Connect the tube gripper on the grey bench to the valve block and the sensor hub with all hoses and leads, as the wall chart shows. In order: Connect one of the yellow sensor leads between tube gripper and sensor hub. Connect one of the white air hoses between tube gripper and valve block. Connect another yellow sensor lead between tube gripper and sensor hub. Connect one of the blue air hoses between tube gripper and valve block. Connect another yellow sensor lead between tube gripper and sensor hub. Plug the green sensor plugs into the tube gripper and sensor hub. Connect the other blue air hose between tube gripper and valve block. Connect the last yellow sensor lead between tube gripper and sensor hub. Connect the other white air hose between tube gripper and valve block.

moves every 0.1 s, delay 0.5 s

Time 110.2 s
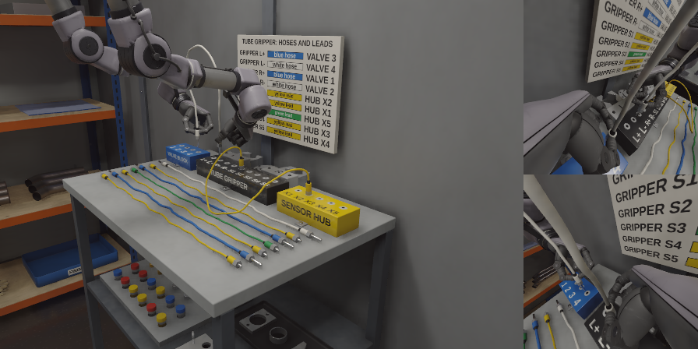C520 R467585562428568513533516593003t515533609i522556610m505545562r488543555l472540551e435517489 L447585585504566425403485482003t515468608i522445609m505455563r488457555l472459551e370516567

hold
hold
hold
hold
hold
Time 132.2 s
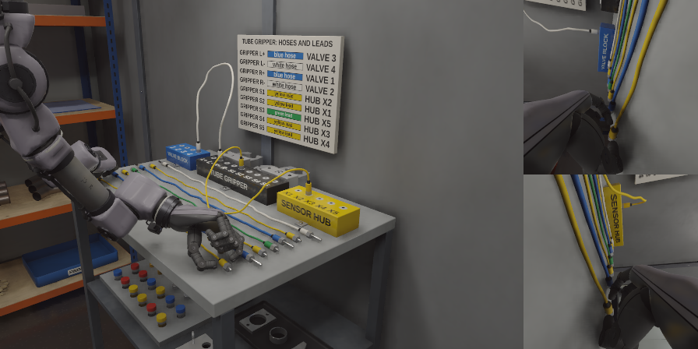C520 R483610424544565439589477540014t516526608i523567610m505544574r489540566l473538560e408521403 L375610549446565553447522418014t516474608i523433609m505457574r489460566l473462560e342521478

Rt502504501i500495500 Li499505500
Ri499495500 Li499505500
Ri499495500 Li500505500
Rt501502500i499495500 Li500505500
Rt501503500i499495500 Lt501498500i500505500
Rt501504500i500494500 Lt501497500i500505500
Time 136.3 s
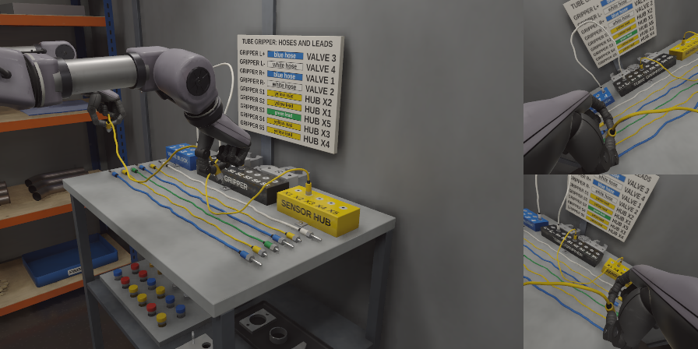C520 R478568442481597511571506571002t514534608i522556610m505545563r488543555l472540551e406514370 L392567542509598480420495440001t514466608i522444610m505455563r488457556l472460551e310514480

R501475510506496513500 L510475499487505496500
R501489504503498507500 L504488501493502498500
R501498500t504511496i499487491 Lt504489495i499512491
Rt504507498i499491494 Lt503493497i499508494m500500499
Rt503505499i499492495 Lt503495498i499507495
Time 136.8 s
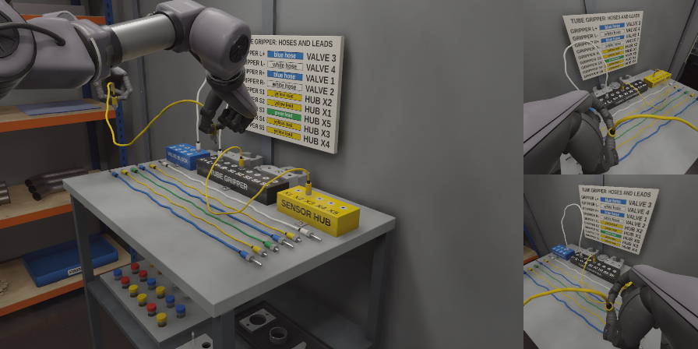C520 R476550449452585521558513580002t513534608i522556610m505545563r488543555l472540551e429509360 L399549538514586450412487454001t514466608i522444610m505455563r488457556l472460551e304509505

hold
R500501500t502506498
R501501501 L501501501
hold
L501500501
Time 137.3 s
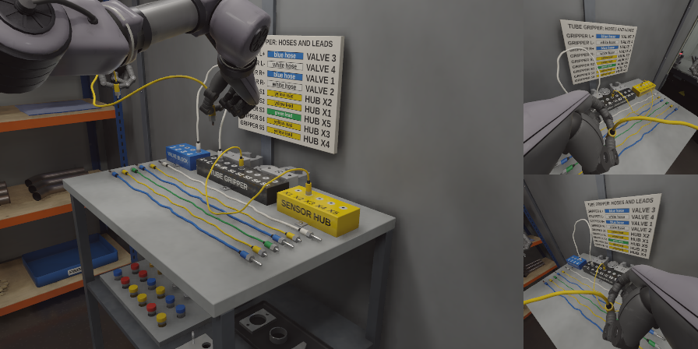C520 R475543452442578523552515584002t514534608i522556610m505545563r488543555l472540551e438506358 L402542537514578439410486460001t514466608i522444610m505455563r488457556l472460551e302505514

hold
hold
hold
hold
hold
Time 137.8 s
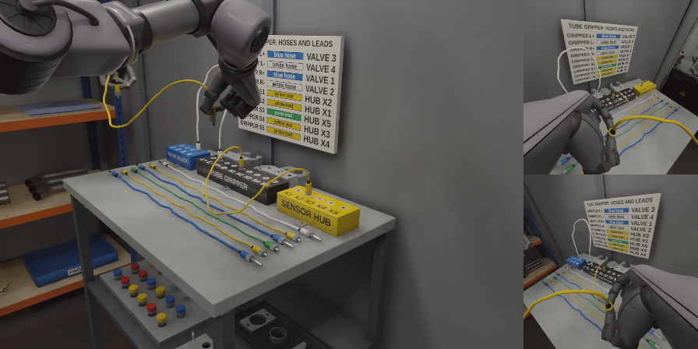C520 R476543452442578523553515584002t515533609i522556610m505545563r488543555l472540551e438506359 L402543537515578439410485459002t515467608i522444610m505455562r488457556l472460551e303506514

hold
B501497500
B502487500
B503472500
B504458500
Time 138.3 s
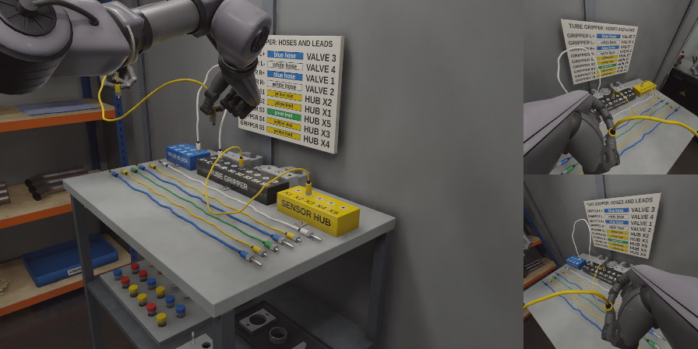C520 R476543452442578523553515584002t515533609i522556610m505545563r488543555l472540551e438506359 L402543538515578439410485459002t515467608i522444610m505455562r488457556l472460551e303506514

B505448499
B505443499
B506442500
B506445500
B505453500
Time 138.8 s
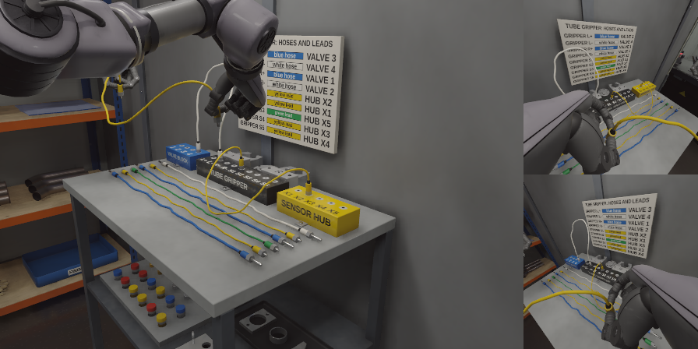C520 R480543449442578523553515584002t515533609i522556610m505545563r488543555l472540551e442506355 L406543534515578440410485459002t515467608i522444610m505455562r488457556l472460551e307506510

B503464500
B502478500
B502492500
B510500500
B524502500
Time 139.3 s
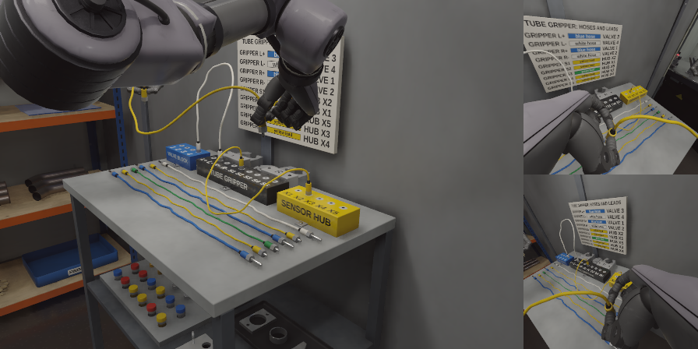C520 R502543427442578523553515584002t515533609i522556610m505545563r488543555l472540551e464506334 L428543513515578439410486459002t515467608i522444610m505455562r488457556l472460551e329506489

B539501500
B549500500
B553499500
B551499500
B545499500
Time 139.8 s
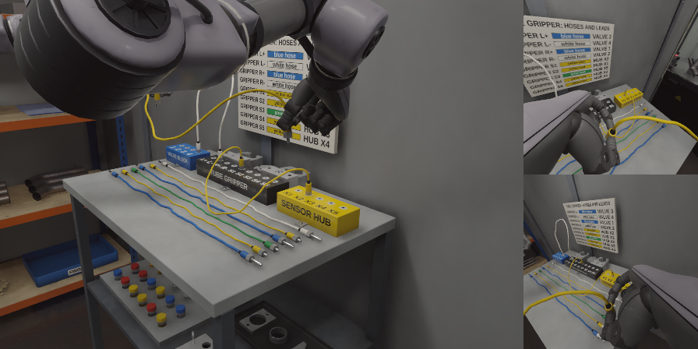C520 R510543420442578523553515584002t515533609i522556610m505545563r488543555l472540551e473506327 L437543506514578439410485460002t515467608i522444610m505455562r488457556l472460551e338506483

B532500500
B516500500
hold
hold
hold
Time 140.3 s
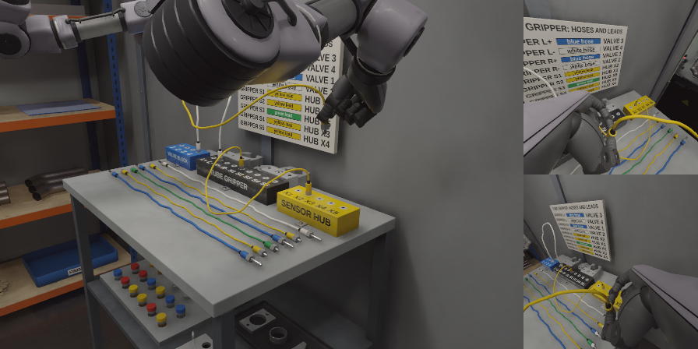C520 R530543437442578523553515584002t515533609i522556610m505545563r488543555l472540551e492506344 L457543523515578439410486459002t515467608i522444610m505455562r488457556l472460551e358506500

hold
hold
hold
R500500503 L503500499
R499502521501497502500 L520502496497503499500
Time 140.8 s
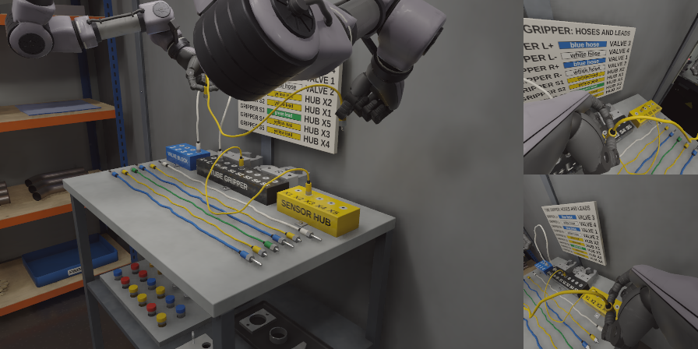C520 R537543443442578523553515584002t515533609i522556610m505545563r488543555l472540551e499506350 L463543529514578439410485460002t515467608i522444610m505455562r488457556l472460551e365506505

R498503540502493504500 L539503492495507498500
R499503550502492504500t501508497i499491494 L548502491494508497500t501493498i499508495m500500501
R497505550502492504500t501509496i499490493 L549504490494508498500t501491497i499510494
R496510547502492504500t501510496i499489493 L546510490495508498500t502490496i499511493
R498517544502493503500t502511495i499488492 L543518491495507498500t502489496i499512492
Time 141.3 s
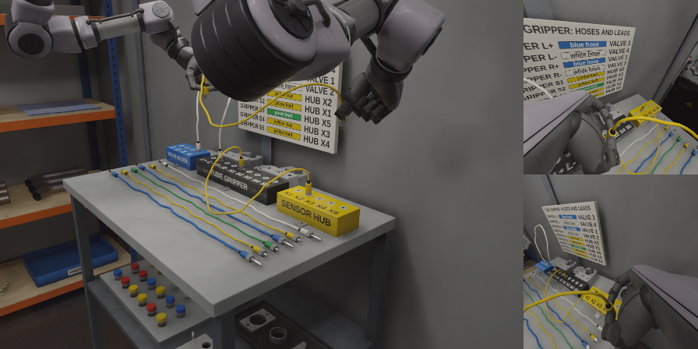C520 R537543444442578523553515584002t515533609i522556610m505545563r488543555l472540551e498507350 L464543528515578440410485459002t515467608i522444610m505455562r488457556l472460551e365506505

R498528536501495502500t503513495i499487491 L535528492496505499500t503488495i499513491
R498537528501497501500i499486491 L527537494498504499500t503487494i499514490
R499543518 L517543497499502499500
R500547511500500500500i499486490 L511546499
R500548508 L508548500
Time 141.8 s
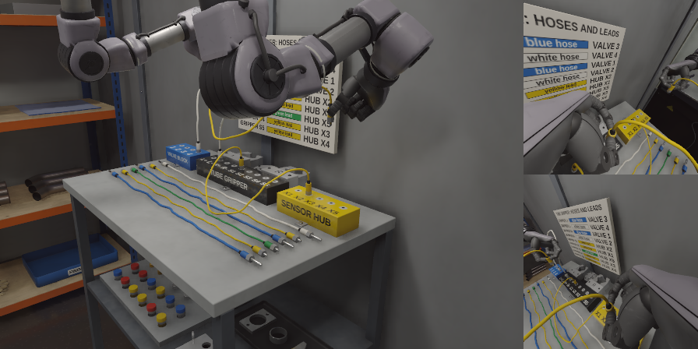C520 R535546468433572517539515591002t514533608i522555610m505545563r488543555l472540551e495520389 L488546523509570430404486474002t514466608i522444610m505455563r488457556l472460551e402520496

R501546506 L507547500
R501536504 L504536500
R501527502 L502527500
R501519500 L500519500
R500515499 L500515500
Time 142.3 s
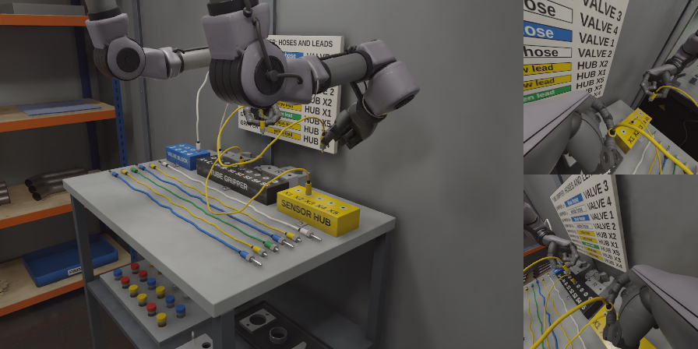C520 R534567482429569514533515593002t513534608i522555610m505545563r488543556l472540551e496519406 L501566520505566425403487482002t514466608i522444610m505455563r488457556l472460551e420519495

R500513500 L500513500
R500512500t504511495i499488491 L500512501t504489496i499513491
R500507500t503507498i499491494 L500507501t504490496i499512492
Rt503505498i499492495 L500502500t503494498i499508494m500500499
R501500500 Lt503495499i500507495
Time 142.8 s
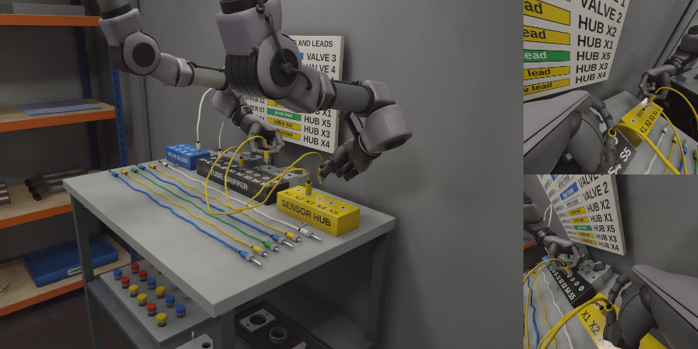C520 R534585484429569514533515593002t513534608i522555610m505545563r488543556l472540551e501517412 L503585520505566425403487482001t514466608i522444610m505455563r488457556l472460551e427517499

hold
Lt502494498
hold
hold
R500499499 L499499499
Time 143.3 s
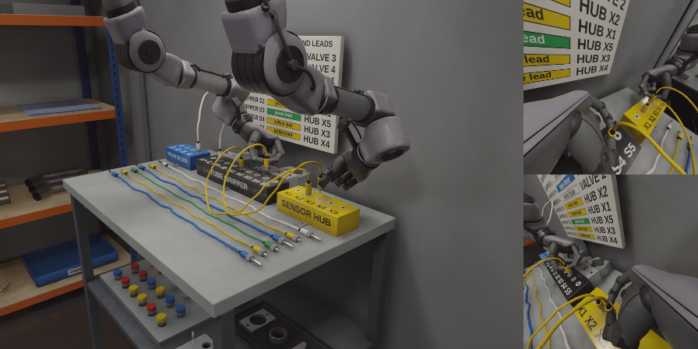C520 R534590484430570515533514593002t514533608i522555610m505545563r488543556l472540551e503516414 L503590520505567426403487481002t514466608i522444610m505455563r488457556l472460551e429516501

hold
hold
hold
hold
hold
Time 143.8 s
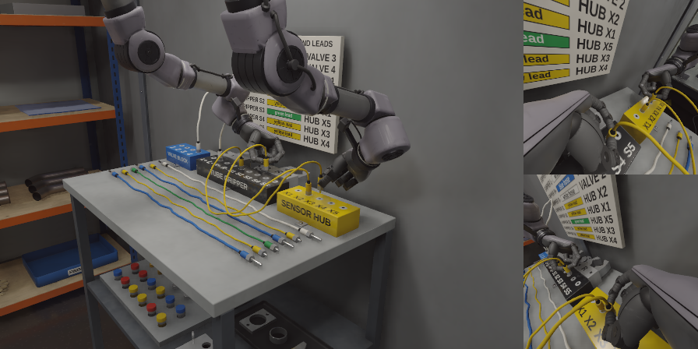C520 R534590484430570514534514593002t514533608i522555610m505545563r488543556l472540551e503516414 L503590520505567426403487481002t515467609i522444610m505455562r488457556l472460551e429516501

hold
R500501501 L501501500501500501500
R500504501 L501504500502500501500
R500505501500499501500 L501505500502501501500
R500505500 L500505500502501502500
R500505500 L501505500502500501500
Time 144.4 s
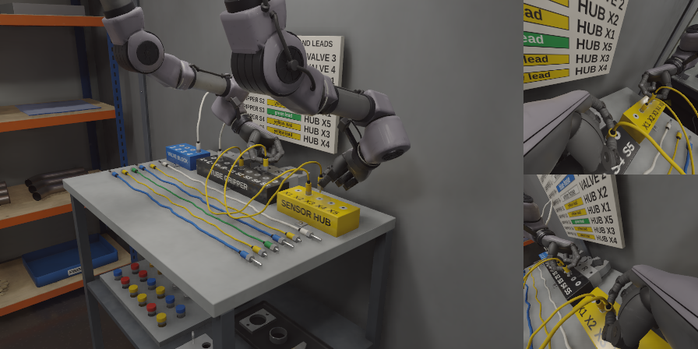C520 R534590484430570514534514593002t514533608i522555610m505545563r488543556l472540551e503516414 L503589520505567426403487481002t515467609i522444610m505455562r488457556l472460551e429516501

R500505500 L500506499502500501500
R500505500 L500505500
R501504500 L500504501
R500504500 L500504500
R500503500 L500503500
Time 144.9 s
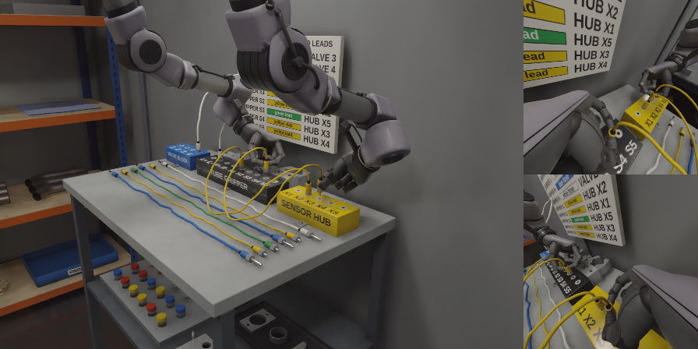C520 R534592484429569514532515593002t514533608i522555610m505545563r488543556l472540551e505515415 L504592520503569428403485481002t515467609i522444610m505455562r488457556l472460551e430515501

Lt501493497m500500501
Rt501508498i499492495 Lt501491497i500509495
Rt501510497i499491494 Lt501490496i499510494
Rt502511496i499489493 Lt501488495i499511493
Rt502513495i499488492 L499501499502500499500
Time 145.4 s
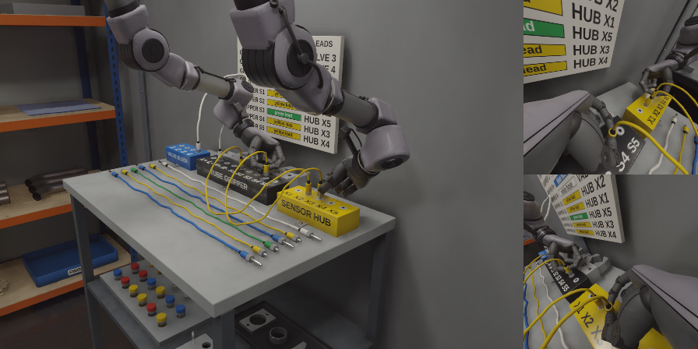C520 R534594484429569514533515593003t515533608i522555610m505545563r488543556l472540551e507514417 L504594520503570429403485481002t515467609i522444609m505455562r488457556l472460551e431515501

Rt503514494i499486490 L499501499506500498500t501489496i499511494
L499501499508499498500t501490496i499510494
L498501500508499497500
L498501500506500498500t502491497i499509495
L499501500
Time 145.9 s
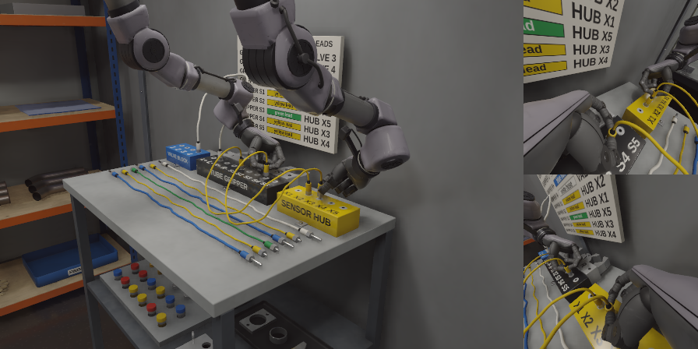C520 R534594484429569514533515593002t515533608i522555610m505545563r488543556l472540551e507514417 L503594520503571429403485481002t515467608i522444609m505455563r488457556l472460551e432515501

Lt502492497
hold
Li499508495
hold
hold
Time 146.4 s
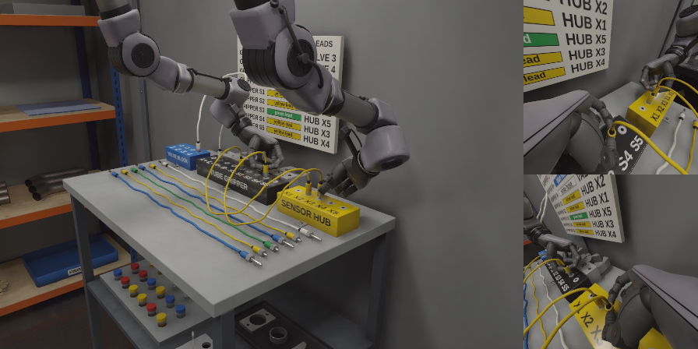C520 R534594484429569514533515593002t514533608i522555610m505545563r488543556l472540551e507514417 L503594520506578438403491479002t514467608i522444610m505455563r488457556l472460551e427517495

hold
hold
hold
hold
R499502500t503516493i499485489 Lt502490496i499510494r500500501
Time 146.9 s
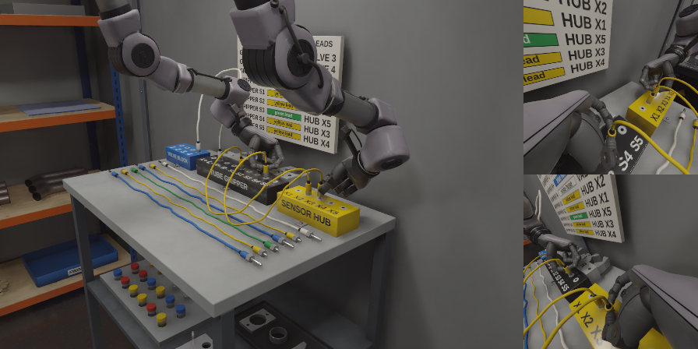C520 R534594484429569514533515593002t515533608i522555610m505545563r488543556l472540551e507514417 L503594520506578438403491479002t515467608i522444610m505455563r488457556l472460551e427517495

R499503499t505525486i498478481m500500501r500499501l500500501 L499502500t503481491i498517488m500500501r500500502l500500501
R499505499t506529482i498474476 L499504500t505472483i498525479
R498506499t506530482m500501500 L498506499t506471481i498526477r500499500
R498507499m500500499 L498507499r500500499l500500499
R497508499r500501499l500500499 L498508499t506471482m500500499
R497509498499500501500 L498509499
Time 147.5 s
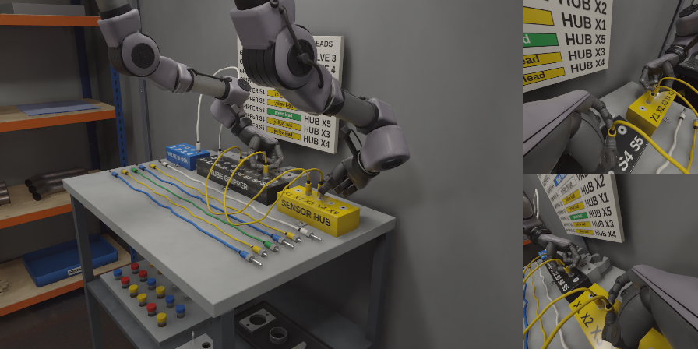C520 R534595484429569514533515593002t515533608i522555610m505545563r488543556l472540551e507514417 L503594520506578438403491479002t515467608i522444610m505455563r488457556l472460551e427517495

R497509498 L498509498
R498509498 L498509498
R498509498t507530481i498474478
hold
R500500500500500500500 L499500500
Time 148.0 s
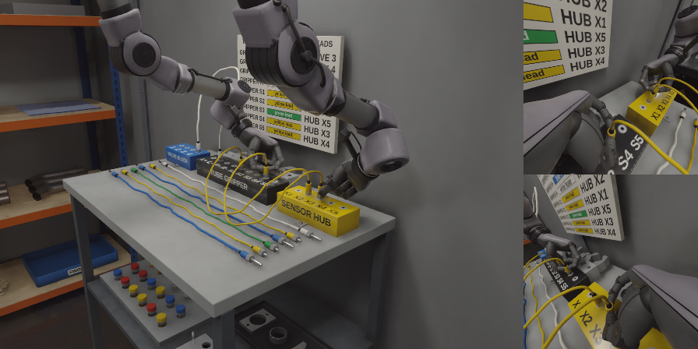C520 R534596484429569514533515593002t514533608i522555610m505545563r488543556l472540551e508513418 L503596520506578438403491479002t514466608i522444610m505455564r488457556l472460551e428517496

R499499499 L499499500500500500500
hold
R499501500500500500500
hold
hold
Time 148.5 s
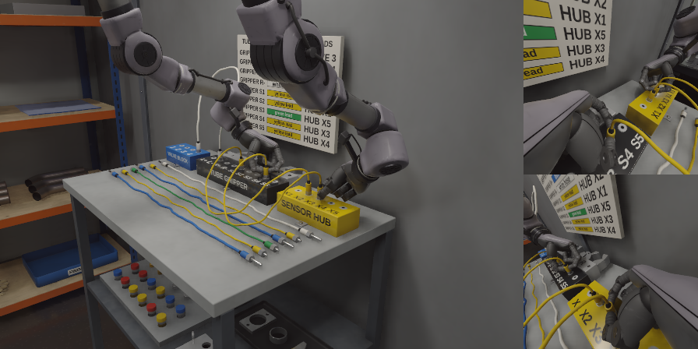C520 R534597484428568513532515593002t515533608i522555609m505545563r488543555l472540551e510512419 L503597520506578438403491479002t513466608i522444609m505455563r488457556l472460551e428517496

R499499500i498473476 L499499500
R499497500t506525484i498476480 Lt507475484i498524481r500500499
Rt506522487i499478483 L499499500t507478487i498522484
Rt507519489i499480484 Lt507480488i498520485
Rt507518490i499481485 Lt507482489i499519486
Rt507517491i499482487 Lt507483490i499518487
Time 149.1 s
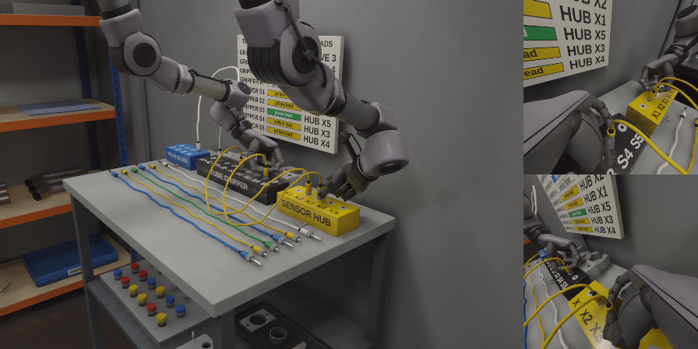C520 R534597484428569514532516593001t514534608i522556610m505545563r488543555l472540551e509513418 L503596520506578438403491479001t512466608i522444610m505455563r488457556l472460551e428517496

R500500500t507516491 Lt507484491i499517488
hold
hold
hold
hold
hold
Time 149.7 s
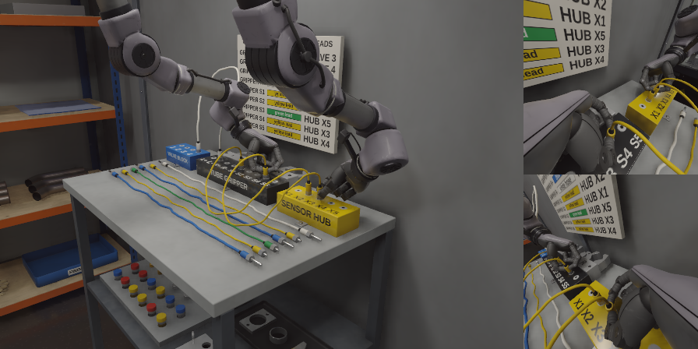C520 R534596484428568513532516593000t512535608i522556611m505545563r488543555l472540551e508513418 L503596520506578438403491479001t512465608i522444610m505455563r488457555l472460551e428517495

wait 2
Rt507515492i499483487
Rt503508497i499491495 Lt503492497i499508495
Rt499500500i500499500 Lt500501500i500501500
Rt500499500i500501500 Li500499500
Lt500501500
Rt501499499i500501499 Li500499500
Rt500498500i500501500 Lt500502500i500499500
Rt501495500i501506499m500500501r500499501l500500501 Lt501506499i501494499m500500501r500500501l500500501
Rt502491501i501509499m500499505r500498505l500499504 Lt502508500i501490499m500501505r500501505l500501504
Rt503494500m500500506l500499504 Lt503506500i501492499m500500506l501502505
Rt502498500m500500506r500499505l500499505 Lt502502501i500497500m500500506r500501505l501502506
Rt501501500m500500506r500499505l500499504 Lt502500500m500500506r500501505
Rm500499505r500499505l500499504 Lt501499500m500501505r500501505l500500503
R503492500 L500492503
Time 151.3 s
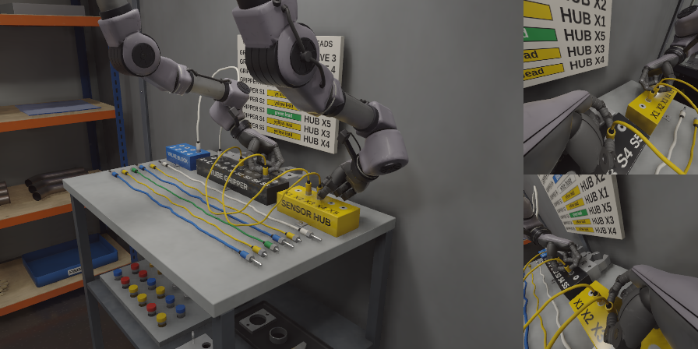C520 R534596484428568513532515593006t512531608i522560611m505545563r488543556l472540551e508513418 L503596520506578438403491479006t512469608i522440611m505455563r488457555l472460551e427517495

R509479499 L499480508
R513471497m500500501 L498471512
R513468495500501499500 L497469513
R512466491500502499500 L492467514500498501500
R512464483499502498500 L486464515499497501500
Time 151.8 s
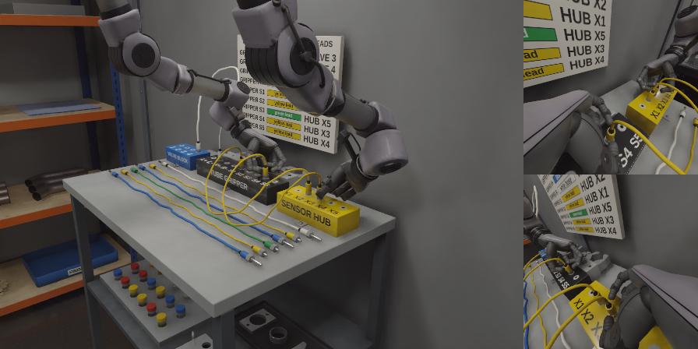C520 R534596484428568513532515593015t515526608i523567610m505544573r489540564l473538558e508513418 L503596520506578438403491479014t515474608i523433610m505456573r489459564l473462558e427517495

R512462477499504496500 L480463515499496502500
R511461473499505495500 L476462516499496502500t500501500
R510463469498506494500t500496500i500504499 L471464514500495502500t500504500i500496500
R508465466497507492500t501492501i501507500 L468465513502493503500t500508501i501493500
R503473465495507490500t501490500i501510500 L468474508504493503500t500510500i501490500
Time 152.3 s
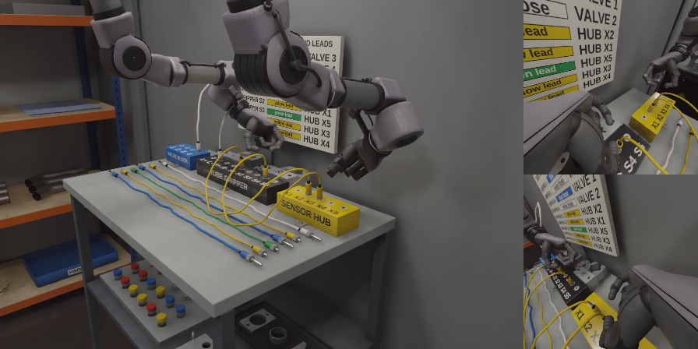C520 R540581481430570514534515593014t515526608i523567610m505543574r489540566l473538559e503517410 L501581526507579439403491478014t515474608i523433610m505457574r489459565l473462559e421519495

R498482466494508488500t500492501i501508501 L468483503507493503500t500508501i501492501
R494492470494508487500 L471493497509493503500
R492499473494508486500 L473499494510494503500
R491503475493508486500i500500501 L476502493511494503500
R489504475493508486500 L475504492512494503500
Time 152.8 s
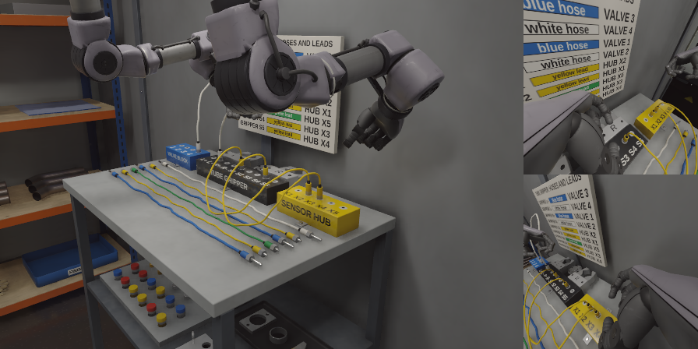C520 R546561466441579518545514588020t515522608i523571609m505543574r489540566l473538559e498519389 L487561534510580441406488468020t515478609i523430610m505457574r489459565l473462559e403519497

R489504474493508486500 L475504491511494503500
R489504475493508486500 L475504492511494504500
R490504476493508486500 L476503492512494504500
R490505475492508486500 L476504491512494503500
R490505475492508486500 L476504492511494503500
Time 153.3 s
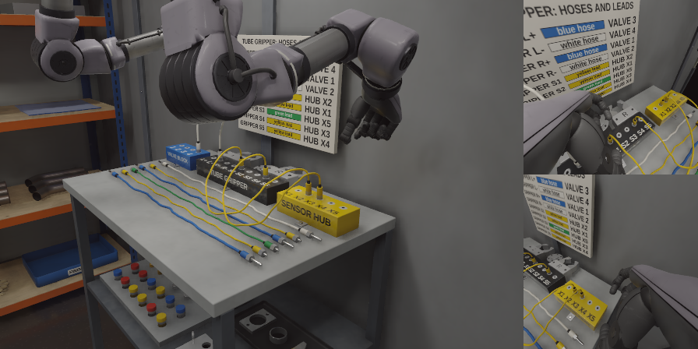C520 R544556450466593515561510578032t515515609i524579611m505543574r489540566l473538559e482519374 L471557534511590457412489454031t515485610i524422611m505457574r489459565l473462559e385518489

R490505476493508486500 L476503493511494503500
R491504482494505489500 L482503494509495503500
R496502492497502495500 L493502497
L500500500
hold
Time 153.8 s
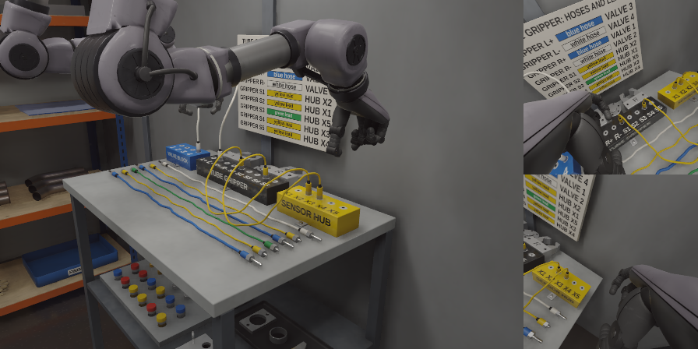C520 R540558435493600506574501567032t515515609i524578611m505543574r489540566l473538559e458516372 L457559530510597480419496442031t515485610i524422611m505457574r489459565l473462559e375515469

L500501499500500500500
hold
L500500500 B498500500
B489500500
B474500500
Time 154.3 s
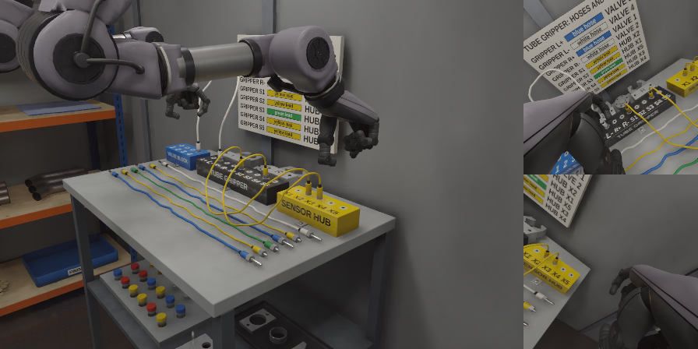C520 R537559427508600499579494561032t515515609i524578611m505543574r489540566l473538559e444511374 L450560528507599492423500437031t515485610i524422611m505457574r489459565l473462559e373511458

B461500499
B454500499
B456500499
B466500500
B482500500
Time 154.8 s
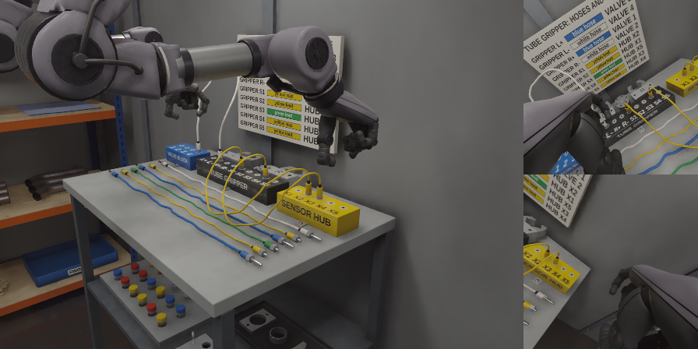C520 R536559427508600499579494561032t515515609i524578611m505543574r489540566l473538559e443511373 L449560527507599492423501437031t515485610i524422611m505457574r489459565l473462559e372511456

B495504500
B499515500
B497529500
B494542500
B491551500
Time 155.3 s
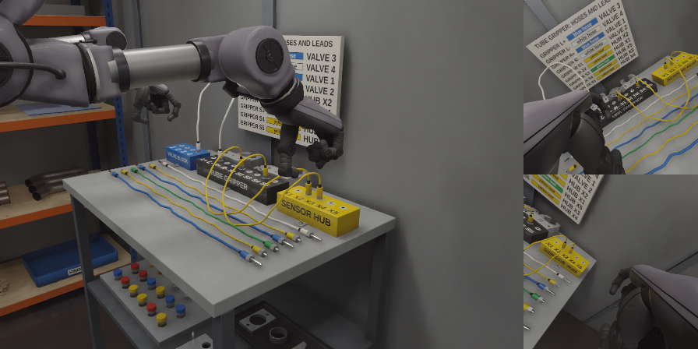C520 R519560411508600498579495560032t515515609i524578611m505543574r489540566l473538559e426511358 L432560512507599492423500437031t515485610i524422611m505457574r489459565l473462559e355511442

B490557499
B490558499
B491554500
R500500500 B492547500
B494537500
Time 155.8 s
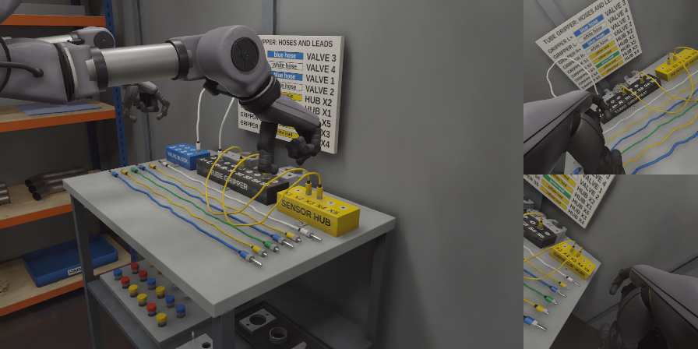C520 R510560418508600499579495561032t515515609i524578611m505543574r489540566l473538559e417511365 L423560519507599492423500437031t515485610i524422611m505457574r489459565l473462559e346511449

B496524500
hold
hold
hold
hold
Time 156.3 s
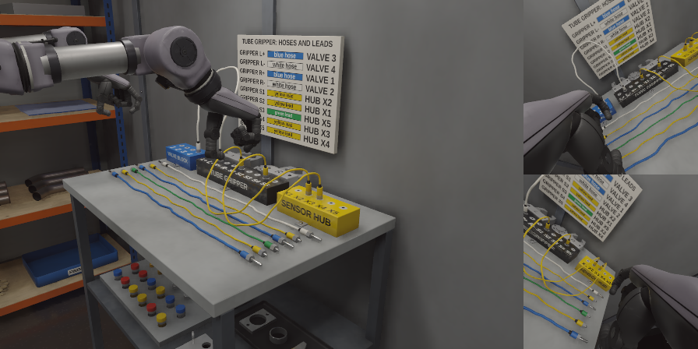C520 R486560438508600499580495560032t515515609i524578611m505543574r489540566l473538559e393511385 L400560539507599492422500437031t515485610i524422611m505457574r489459565l473462559e322511469

hold
hold
R503508494495500496500t500498503i500502502 L493507505506499505500t500502502i500498502
R506515487490501493500t500495507i500505507 L486515510512498510500t500505507i500495507
R506518484488501492500t500492511i500505509 L483518511513498511500t500508511i500495510
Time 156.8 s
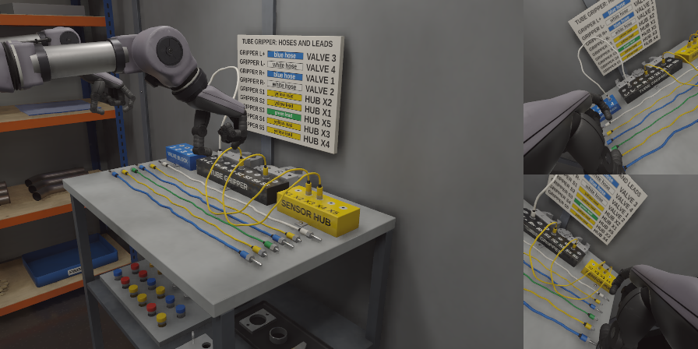C520 R482560442508600498580495560032t515515609i524578611m505543574r489540566l473538559e389511389 L395560543507599492422500437031t515485610i524422611m505457574r489459565l473462559e318511472

R506518486488500491500t500493510i500507510 L484518510514498511500t500508510i500493510
R505519488488500491500 L484518510514498512500
R504518487488501491500 L486518508514498512500
R503518490488501491500t500499501 L488518507514498512500t500500501
R502519490488500491500 L488519505514498512500
